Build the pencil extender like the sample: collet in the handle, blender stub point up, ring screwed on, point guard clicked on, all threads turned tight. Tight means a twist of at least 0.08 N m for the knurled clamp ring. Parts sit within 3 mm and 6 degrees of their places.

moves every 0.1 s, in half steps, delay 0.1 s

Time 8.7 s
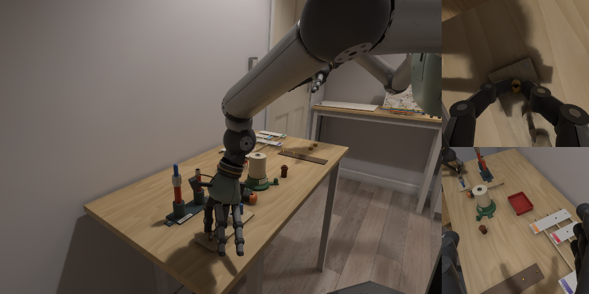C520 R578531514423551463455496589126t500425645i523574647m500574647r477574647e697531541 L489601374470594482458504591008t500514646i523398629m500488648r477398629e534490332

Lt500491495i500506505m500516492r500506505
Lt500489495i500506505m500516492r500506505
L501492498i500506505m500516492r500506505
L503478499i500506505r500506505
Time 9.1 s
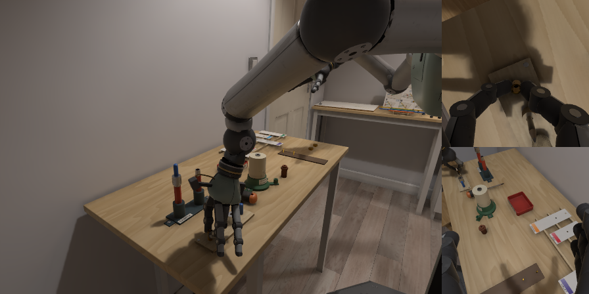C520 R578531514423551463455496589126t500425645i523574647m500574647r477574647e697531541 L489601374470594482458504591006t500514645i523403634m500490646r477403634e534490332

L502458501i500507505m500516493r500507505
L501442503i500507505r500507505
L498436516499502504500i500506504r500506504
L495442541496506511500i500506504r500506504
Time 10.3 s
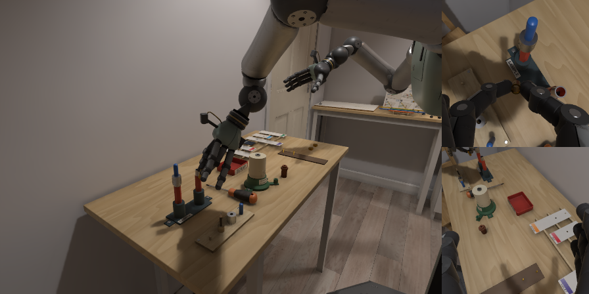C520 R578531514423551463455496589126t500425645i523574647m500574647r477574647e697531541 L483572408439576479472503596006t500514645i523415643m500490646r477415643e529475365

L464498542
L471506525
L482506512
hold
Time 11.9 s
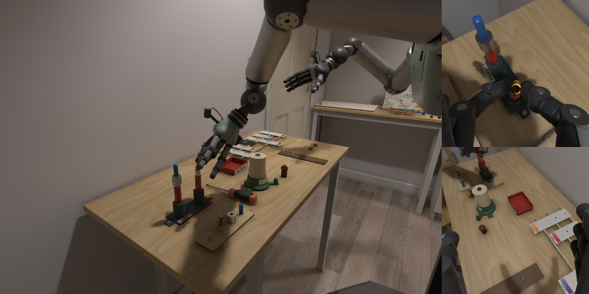C520 R578531515423551463455496589126t500425645i523574647m500574647r477574647e698531541 L481574418433571477472505596006t500514645i523415643m500490646r477415643e530475379

L503502497
L506500500
L506500500
L503500497501500492500
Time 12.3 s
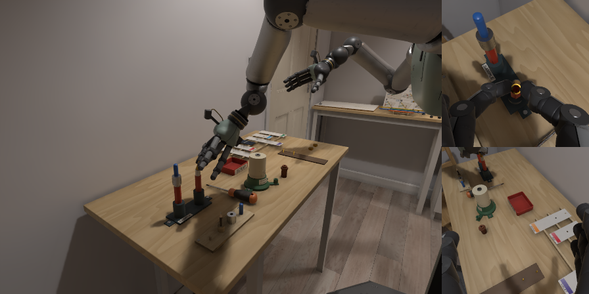C520 R578531514423551463455496589126t500425645i523574647m500574647r477574647e698531541 L481574418433571477472505596006t500514645i523415643m500490646r477415643e530476379

L496498494504500478500
L490496494510500469500
L490496494512500464500
L490498494509500465500
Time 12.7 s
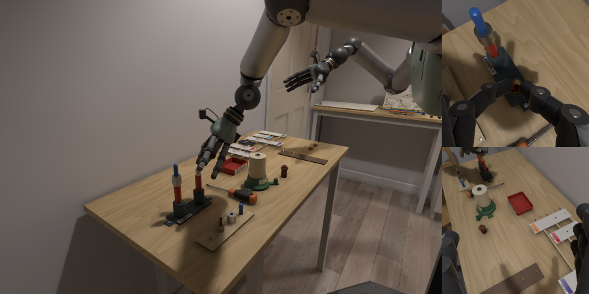C520 R578531515423551463455496589126t500425645i523574647m500574647r477574647e698531541 L481574418444580479473506596006t500514645i523415643m500490646r477415643e529474374

L489498496509500467500e497514475
L493500497508500473500e497514486
L497504497504500484500e500508496
L499502497502502494500
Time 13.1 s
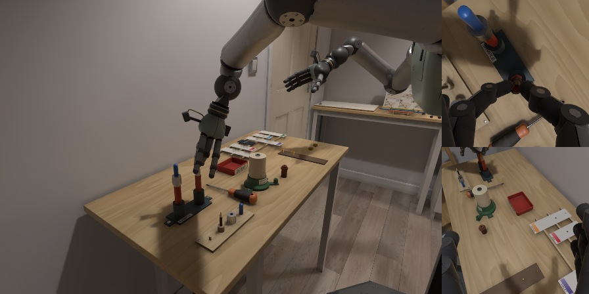C520 R578531514423551463455496589126t500425645i523574647m500574647r477574647e698531541 L479575418466593485474507596006t500514645i523415643m500490646r477415643e529476368

hold
hold
hold
hold
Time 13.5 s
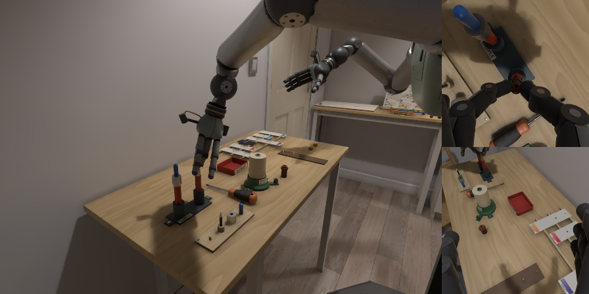C520 R578531514423551463455496589126t500425645i523574647m500574647r477574647e698531541 L479575418467593485475506597006t500514645i523415643m500490646r477415643e529476367

L501506496
L501512496t500492497m500512495
Lt500497499m500504498
Lt500501500m500499500
hold
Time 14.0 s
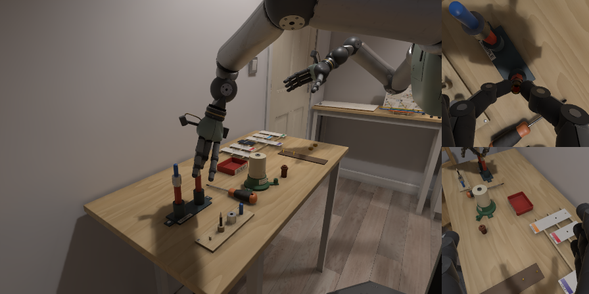C520 R578531514423551463455496589126t500425645i523574647m500574647r477574647e698531541 L479577417467593485475506597007t500514645i523415643m500489647r477415643e528477367

Lt500501500
Lt500501500m500500499
Lt500503500m500498500
Lt500505500m500495500
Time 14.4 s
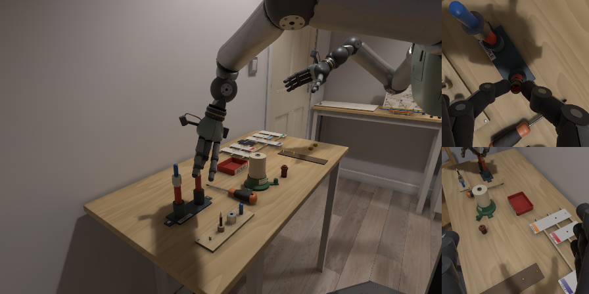C520 R578531514423551463455496589126t500425645i523574647m500574647r477574647e698531541 L479577417467593485475506597010t500516645i523415643m500488646r477415643e528477367

Lm500496500
Lt500502500i500493495m500496500r500493495
L503496499i500491494m500498500r500491494
L503482497i500490493r500490493
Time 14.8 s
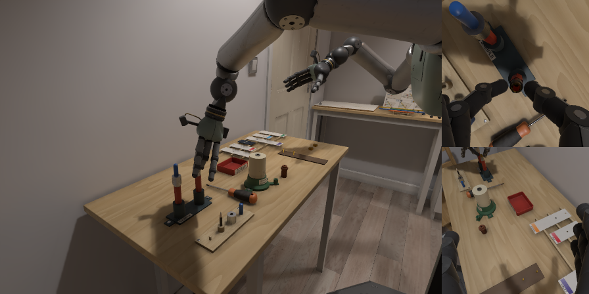C520 R578531514423551463455496589126t500425645i523574647m500574647r477574647e698531541 L479577417467593485475506597018t500519645i523414642m500484647r477414642e528477367

L507468492i500487490m500501500r500487490
L530474473t500499500m500501500
L553488448500498500500
L557506421500494504500i500497497r500497497
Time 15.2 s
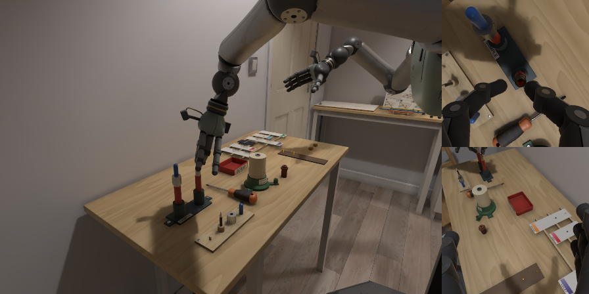C520 R578531515423551463455496589126t500425645i523574647m500574647r477574647e698531541 L481572415467593485475506597019t500519645i523401632m500483647r477401632e529474363

L545520406500490506500
L538532399499488508500
L530538402499488508500
L527552420500492506500e512524447
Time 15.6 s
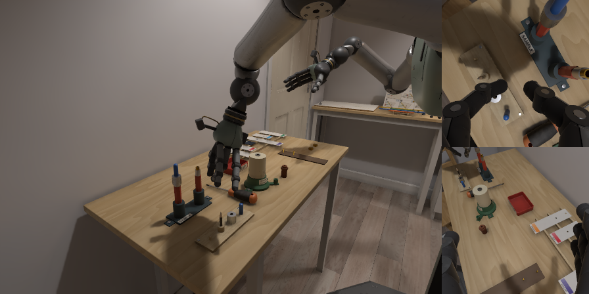C520 R578531514423551463455496589126t500425645i523574647m500574647r477574647e698531541 L491576396464592483469505595018t500519645i523398629m500484647r477398629e531476346

L522564444e508524469
L517558468500498500500e500528489
L511538487500498500500
L505520498
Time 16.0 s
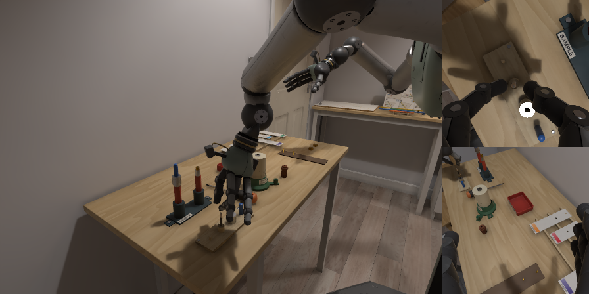C520 R578531514423551463455496589126t500425645i523574647m500574647r477574647e697531541 L496588383462591481465504593017t500518645i523398629m500484647r477398629e533481337

hold
hold
hold
L503512499
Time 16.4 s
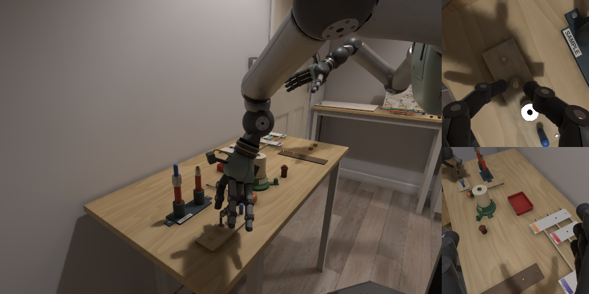C520 R578531514423551463455496589126t500425645i523574647m500574647r477574647e698531541 L496591383462591481464504593017t500518645i523398629m500484647r477398629e533483337

L503526499e495524507
L503530499e497530503
L501526498t500498500m500502500e499524502
L501514498t500495500m500505500e500516500
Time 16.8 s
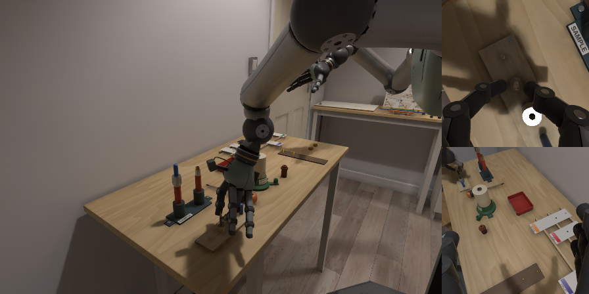C520 R578531514423551463455496589126t500425645i523574647m500574647r477574647e697531541 L496597383462591481464504593017t500518645i523398629m500484647r477398629e532488337

Le499506502
L503498499t500495500m500505500
Lt500495500m500505500
Lt500495500m500505500
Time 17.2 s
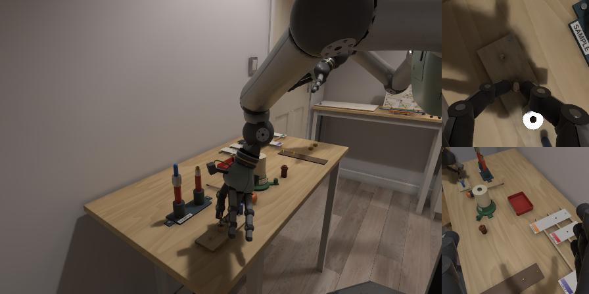C520 R578531514423551463455496589126t500425645i523574647m500574647r477574647e697531541 L496598383462591481464504593008t500514645i523398629m500489647r477398629e532488337

Lt500495500m500505500
Lt500498499m500505498
Lt500494497i500504503m500511495r500504503
Lt500491495i500506505m500517491r500506505
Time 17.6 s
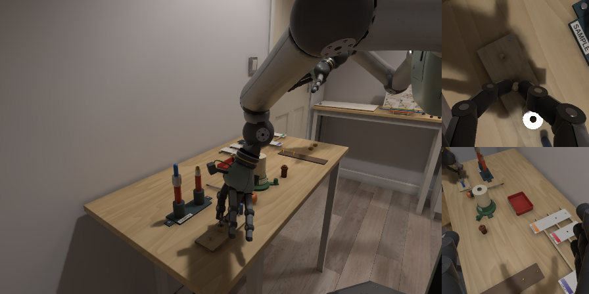C520 R578531514423551463455496589126t500425645i523574647m500574647r477574647e697531541 L496598383462591481464504593003t500512645i523398630m500491647r477398630e532488337

L501496498t500490495i500506505r500506505
L501482498t500489495i500506505m500516492r500506505
L502466501i500506505r500506505
L501446503i500507505r500507505
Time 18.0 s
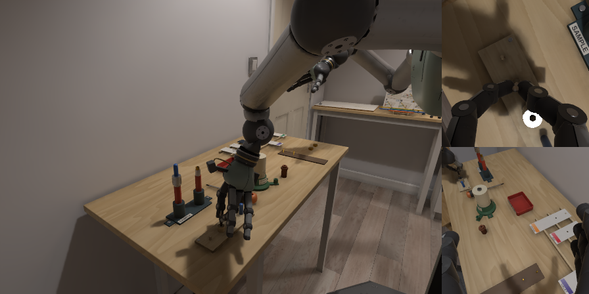C520 R578531514423551463455496589126t500425645i523574647m500574647r477574647e697531541 L496595383462591481464504593002t500511645i523405635m500492646r477405635e532488337

L501434509i500507504r500507504
L494432532500502500500i500507504r500507504
L486436557500506500500i500507504r500507504
L482438574498508499500i500507504r500507504e483464564
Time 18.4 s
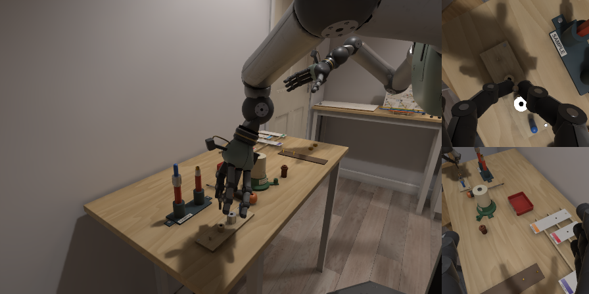C520 R578531514423551463455496589126t500425645i523574647m500574647r477574647e697531541 L495582388462591482466504594002t500511645i523413640m500492646r477413640e533482336

L481442581500508500500i500507504r500507504e486450580
L481440583500508500500i500506503r500506503e490450580
L481442583500508500500e495454578
L476458572500506500500e499460575
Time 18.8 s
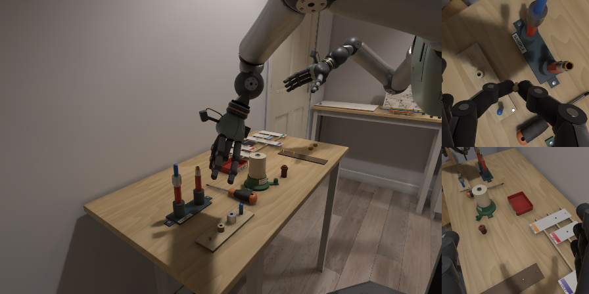C520 R578531514423551463455496589126t500425645i523574647m500574647r477574647e697531541 L491569406461591484472504596002t500511645i523420644m500492646r477420644e530473351

L468472560e499476568
L469490541
L473502524502502501500
L484502509
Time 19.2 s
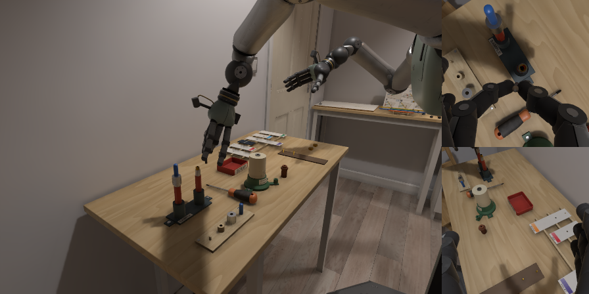C520 R578531515423551463455496589126t500425645i523574647m500574647r477574647e698531541 L485565418461591485473505596002t500511645i523421645m500492646r477421645e530467365

hold
hold
hold
L493502497498500499500
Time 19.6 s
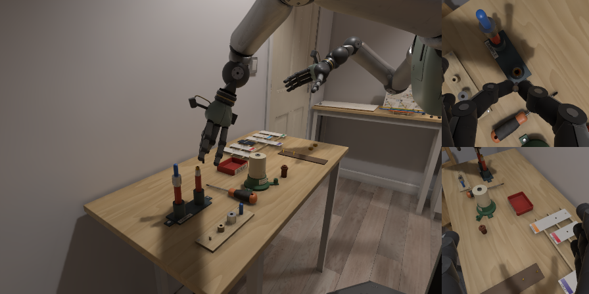C520 R578531514423551463455496589126t500425645i523574647m500574647r477574647e698531541 L483565418460591486474504597002t500511645i523421645m500492646r477421645e530468366

L481506495496500499500
L479508494494500498500
L485508494
L493508495
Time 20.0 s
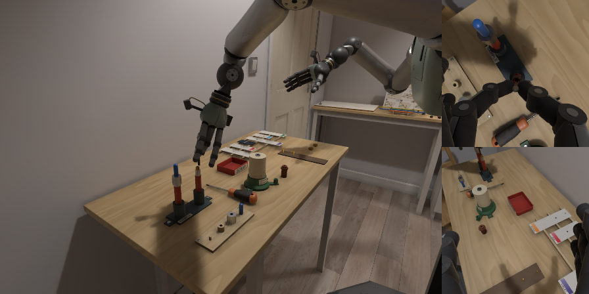C520 R578531514423551463455496589126t500425645i523574647m500574647r477574647e698531541 L479567418461591483474507596002t500511645i523421645m500492646r477421645e530469368

L500508496499500502500
L501508496
L503508499
hold
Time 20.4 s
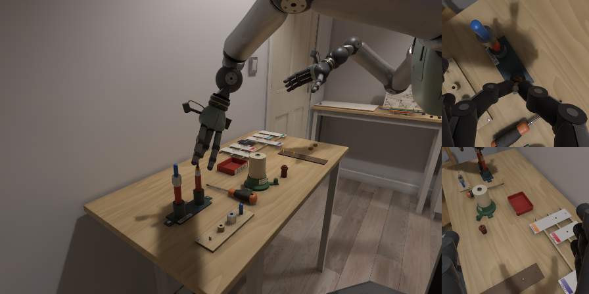C520 R578531514423551463455496589126t500425645i523574647m500574647r477574647e698531541 L479569418461590482474508596002t500511645i523421645m500492646r477421645e530470369

L501500498
hold
hold
L501508498
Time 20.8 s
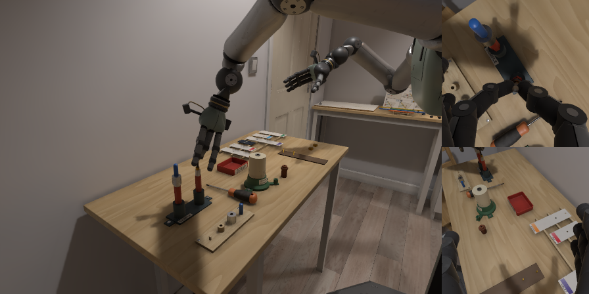C520 R578531514423551463455496589126t500425645i523574647m500574647r477574647e698531541 L479569418461590482474508596002t500511645i523421645m500492646r477421645e530471369

L501518498
L501522498
L503520499t500492497i500501500m500512495r500501500
L503512497t500497499m500504498
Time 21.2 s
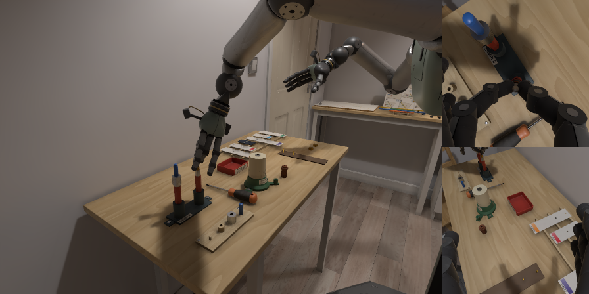C520 R578531514423551463455496589126t500425645i523574647m500574647r477574647e698531541 L479573418461590482474508596002t500511645i523421645m500492646r477421645e529472370

Lt500501500i500499500m500499500r500499500
Li500499500r500499500
Lt500501500
Lt500501500m500500499
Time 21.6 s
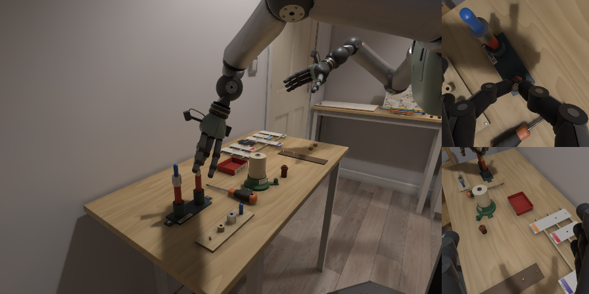C520 R578531514423551463455496589126t500425645i523574647m500574647r477574647e698531541 L479574418461590482474507596005t500512645i523421645m500490647r477421645e529473370

Lt500503500m500497500
L501498498t500506500i500492496m500494500r500492496
Lt500506500i500486492r500486492
Lt500503500i500483489r500483489
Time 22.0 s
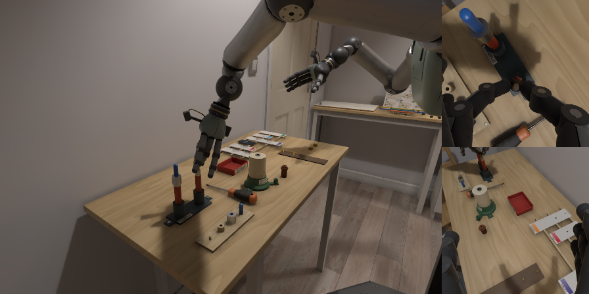C520 R578531514423551463455496589126t500425645i523574647m500574647r477574647e698531541 L479574418461590482474508596014t500517645i523415642m500485647r477415642e529473370

L501496498i500487491r500487491
L501482498i500489492r500489492
L503466497t500502500i500492494m500498500r500492494
L513454490t500505500m500495500
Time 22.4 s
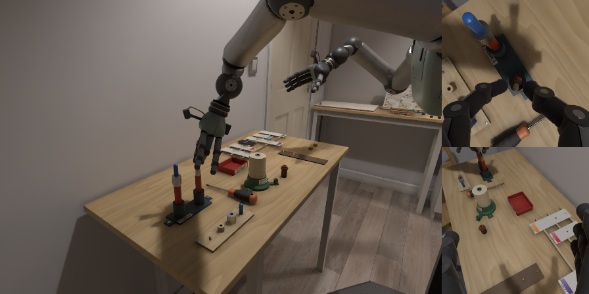C520 R578531514423551463455496589126t500425645i523574647m500574647r477574647e698531541 L479572418461590482474508596017t500518645i523401632m500484647r477401632e529473370

L524454482501498498500t500508500m500492500
L542478463503494497500t500509500m500492500
L555510446505488493500m500494500e503498448
L552530445514474486500t500504500e502512445
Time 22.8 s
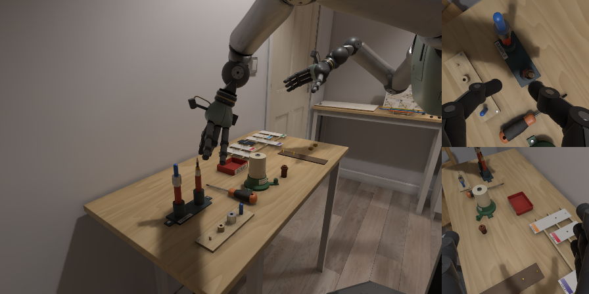C520 R579531514423551463455496589126t500425645i523574647m500574647r477574647e698531541 L487566410464592483470506595033t500526645i523398629m500475647r477398629e530468360

L540540453521458478500
L536550452523450475500
L534552451525448473500
L531552454525448473500
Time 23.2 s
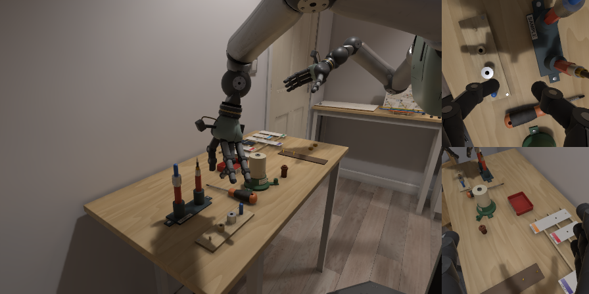C520 R578531514423551463455496589126t500425645i523574647m500574647r477574647e697531541 L495575402483598488443500582036t500528645i523398629m500474647r477398629e531473350

L529552458525454475500
L527562463517468483500
L524568473507486492500
L517558483
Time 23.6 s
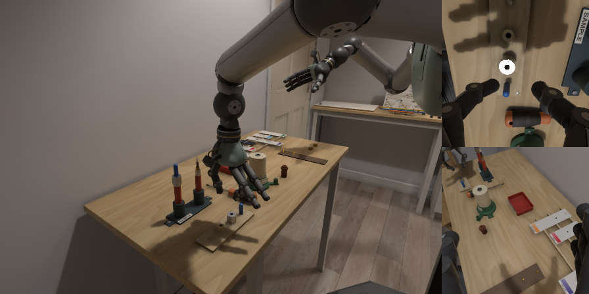C520 R578531514423551463455496589126t500425645i523574647m500574647r477574647e698531541 L501590393500600500421500562036t500528645i523398629m500474647r477398629e533484336

L512540492
L506520496
hold
hold
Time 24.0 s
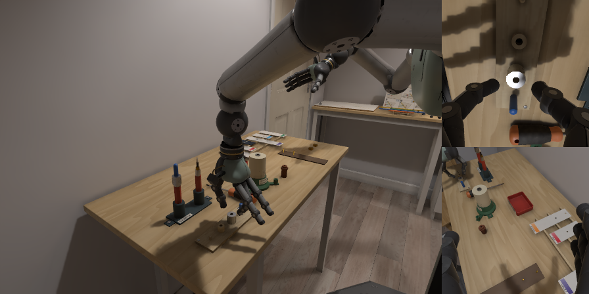C520 R578531514423551463455496589126t500425645i523574647m500574647r477574647e697531541 L503596392500600500421501562036t500528645i523398629m500474647r477398629e533487335

hold
L502512501
L502524501e495508513
L503528499e495510513
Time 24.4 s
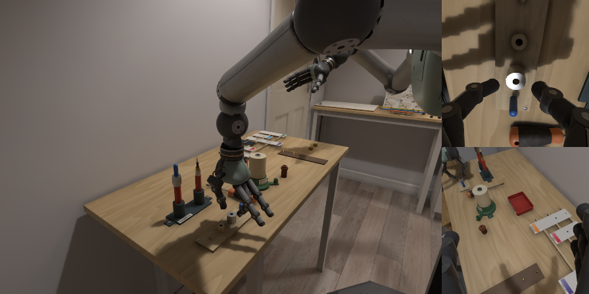C520 R578531514423551463455496589126t500425645i523574647m500574647r477574647e697531541 L503599392501600500422501562036t500528645i523398629m500474647r477398629e533488336

L502526501t500498500m500502500e495510513
L503516499t500495500m500505500
hold
Lt500495500m500505500
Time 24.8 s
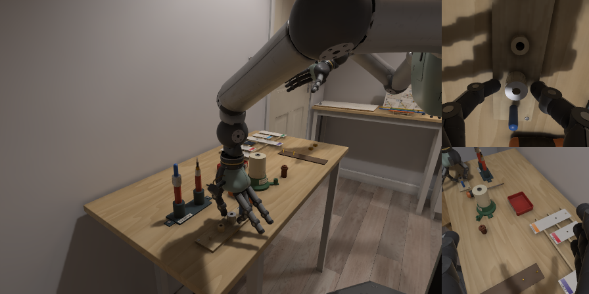C520 R578531514423551463455496589126t500425645i523574647m500574647r477574647e697531541 L503602392501600500422501562031t500526645i523398629m500477647r477398629e532489337

Lt500495500m500505500
Lt500495500m500505500
Lt500495500m500505500
Lt500498499m500504499
Lt500493497i500502502m500511495r500502502
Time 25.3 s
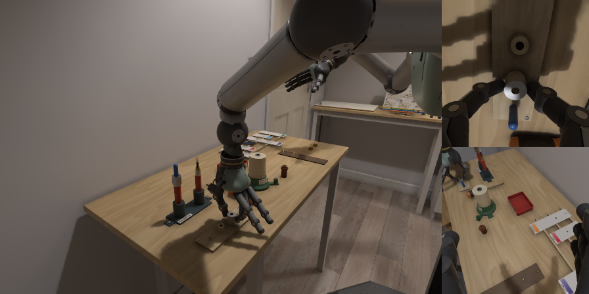C520 R578531514423551463455496589126t500425645i523574647m500574647r477574647e697531541 L503602392500600500422500562022t500521645i523398629m500481647r477398629e532489337

Lt500489495i500505505m500518492r500505505
L503496499500498500500t500487495i500508506m500519492r500508506
L503478499500492500500i500507506r500507506
L501456498500486500500i500506505m500519493r500506505
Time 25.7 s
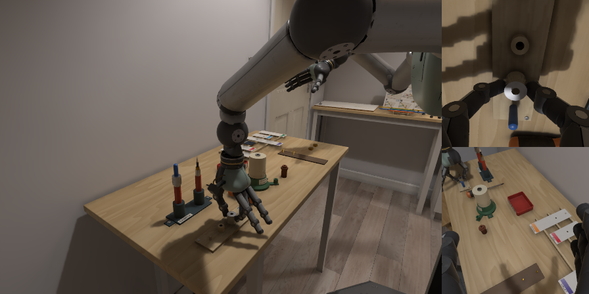C520 R578531514423551463455496589126t500425645i523574647m500574647r477574647e697531541 L503602392500600500421501562020t500520644i523402633m500482646r477402633e532489337

L498440499500470500500i500507505r500507505
L496434505500454500500
L494432510502434501500
L489432511502416501500
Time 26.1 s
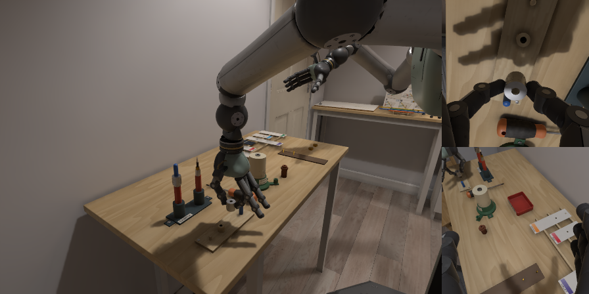C520 R578531514423551463455496589126t500425645i523574647m500574647r477574647e698531541 L502589393500600500407500537020t500520645i523413642m500483646r477413642e534484334

L487432512500408500500e497474512
L486434514500408500500e496460522
L485438518500406500500e496452526
L484444519501406498500e495462528
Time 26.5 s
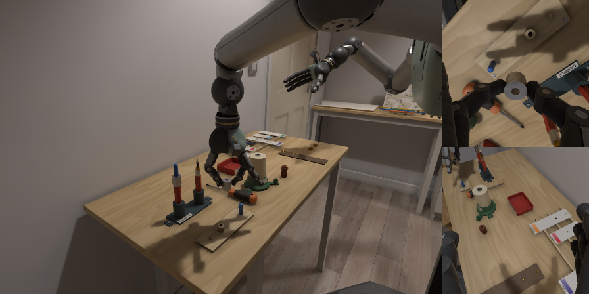C520 R578531514423551463455496589126t500425645i523574647m500574647r477574647e697531541 L499575396500600500405500470020t500520645i523416643m500483646r477416643e533477337

L480452522501408498500e495464535
L478462524500410500500e493478534
L475470525500408500500e492484538
L475478527500406500500e492484542
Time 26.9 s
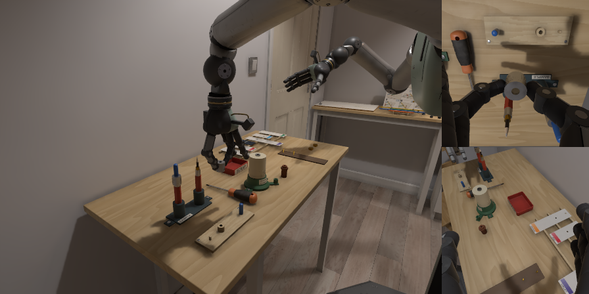C520 R578531514423551463455496589126t500425645i523574647m500574647r477574647e697531541 L495566400500600500439500421020t500520645i523416643m500483646r477416643e533472341

L472482528502406501500e491492546
L471486530502408501500e492490548
L468488533502406501500e490496554
L468490533502408501500e489504556
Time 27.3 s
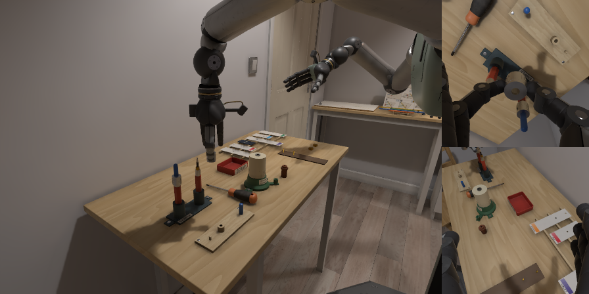C520 R578531514423551463455496589126t500425645i523574647m500574647r477574647e697531541 L488562407500600500505500400020t500520645i523416643m500483646r477416643e531469351

L468494533500408500500e494500560
L469496531500410500500e494506560
L475498527501422503500e493514551
L483506517501440503500e494516536
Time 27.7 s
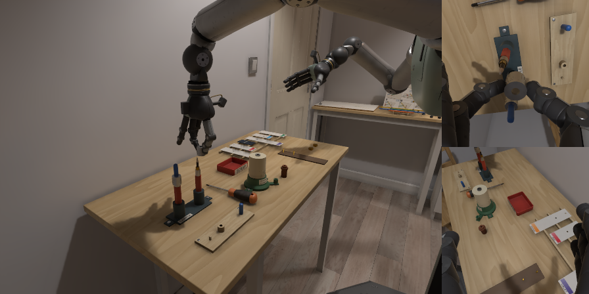C520 R578531514423551463455496589126t500425645i523574647m500574647r477574647e698531541 L481561415500600500568500427020t500520645i523416643m500483646r477416643e530469363

L493518508502458501500e497510525
L497524501500474500500e498512516
L501516498e498510510
hold
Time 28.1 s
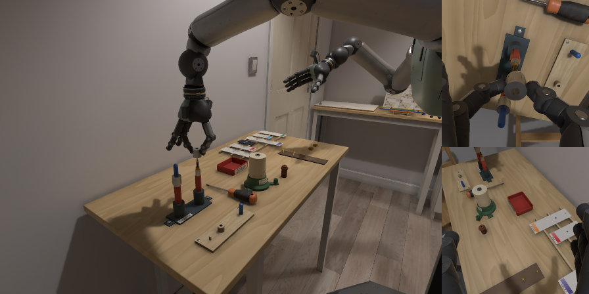C520 R578531514423551463455496589126t500425645i523574647m500574647r477574647e698531541 L478565417500600500589500455020t500520645i523416643m500483646r477416643e529472368

L503500497502500501500
hold
hold
L502508501501500503500
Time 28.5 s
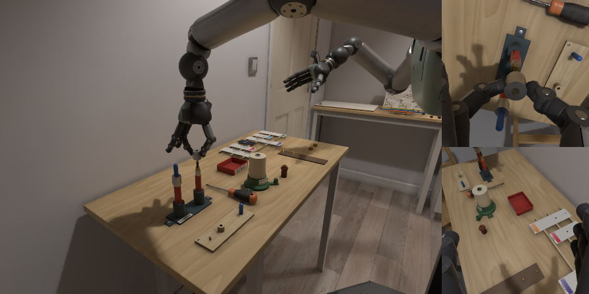C520 R578531514423551463455496589126t500425645i523574647m500574647r477574647e698531541 L478565417500600500590500456020t500520645i523416643m500483646r477416643e529472367

L502518501
L503524497502500501500
L501522496505500498500
L500522494510500495500
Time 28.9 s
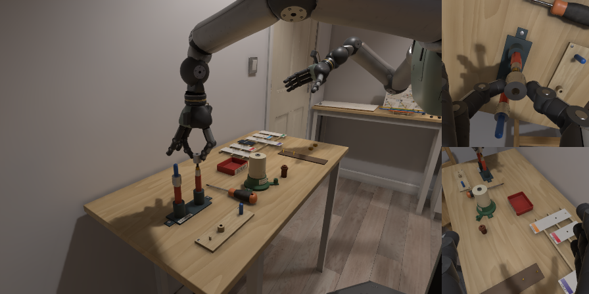C520 R578531514423551463455496589126t500425645i523574647m500574647r477574647e698531541 L478570417499600501590501456020t500520645i523416643m500483646r477416643e529475366

L498518493516500493500
L499514491517500494500
L499510491516500493500
L500506496510500495500
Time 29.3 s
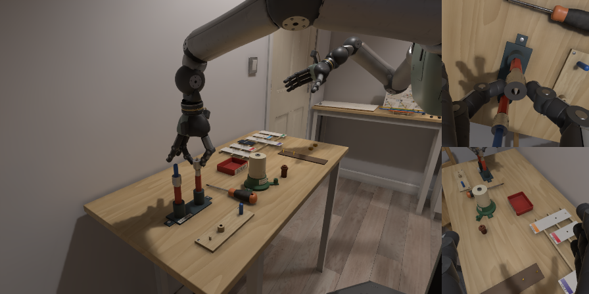C520 R578531514423551463455496589126t500425645i523574647m500574647r477574647e698531541 L478573417503599510590502456020t500520645i523416643m500483646r477416643e528478361

L501504498
L504502501
L504502501
L506500502497500501500
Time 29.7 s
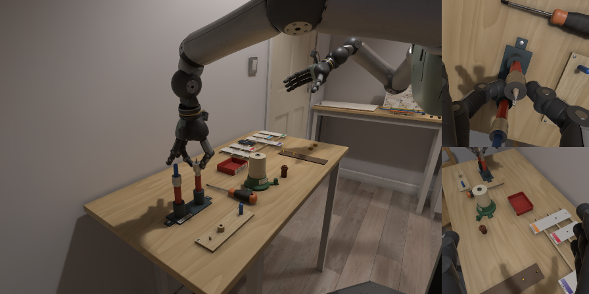C520 R578531514423551463455496589126t500425645i523574647m500574647r477574647e698531541 L478575416506599515590502456020t500520645i523416643m500483646r477416643e528480359

L506500502492500503500
L505500504489500506500
L503502503484500507500
L504500501484500507500
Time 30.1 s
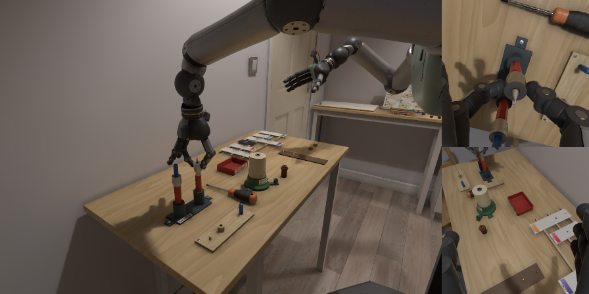C520 R578531514423551463455496589126t500425645i523574647m500574647r477574647e698531541 L478575417503599510590502456020t500520645i523416643m500483646r477416643e528479362

L502498501486500508500
hold
hold
hold
